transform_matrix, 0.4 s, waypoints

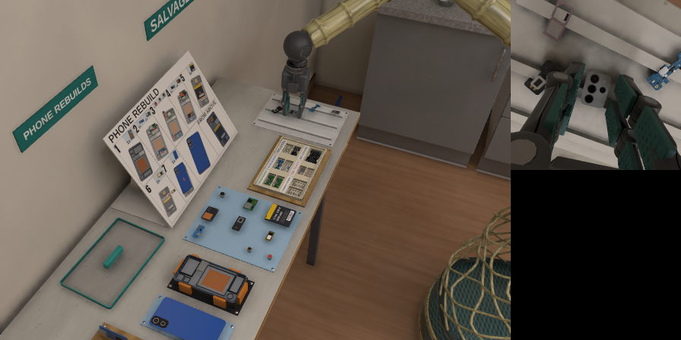R 861 -200 878, 0 0 -100, -100 7 0, 35. Base. Camera 719 1119 1904, 14 -70 -70, -98 -20 0
matrix: -0.067 -0.998 0.002 0.861 -0.998 0.067 -0.002 -0.200 0.002 -0.002 -1.000 0.878; gripper: 0.035
base: 0.000 0.000 0.000

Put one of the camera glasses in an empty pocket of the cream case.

matrix: -0.067 -0.998 0.007 0.861 -0.998 0.067 0.000 -0.201 -0.001 -0.007 -1.000 0.878; gripper: 0.022
